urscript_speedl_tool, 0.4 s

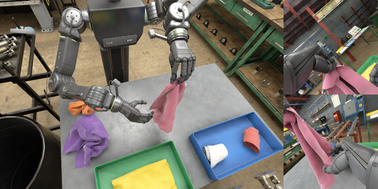R 65 495 263, 79 42 44, 49 0 -87, 40, tips 13 13 104, 17 66 105, 3 66 105, -11 66 102, -23 68 92. L 128 321 269, 4 83 -56, -6 56 83, 0, tips 11 -33 105, 21 -38 104, 1 -41 106, -11 -38 102, -23 -40 92. Base. Camera 1563, 7 83 55, 100 -8 0

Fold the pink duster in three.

speedl(in_tool([0.001, 0.001, 0.025, 0.00, 0.00, 0.00]), a=5) # right
rq_move(128) # right
set_thumb([0.000, 0.000, 0.000]) # right
set_index([0.000, 0.000, 0.000]) # right
set_middle([0.000, 0.000, 0.000]) # right
set_ring([0.000, 0.000, 0.000]) # right
set_little([0.000, 0.000, 0.000]) # right
speedl(in_tool([0.000, 0.000, 0.000, 0.00, 0.00, 0.00]), a=5) # left
rq_move(253) # left
set_thumb([0.000, 0.000, 0.000]) # left
set_index([0.000, 0.000, 0.000]) # left
set_middle([0.000, 0.000, 0.000]) # left
set_ring([0.000, 0.000, 0.000]) # left
set_little([0.000, 0.000, 0.000]) # left
set_base([0.000, 0.000, 0.000])
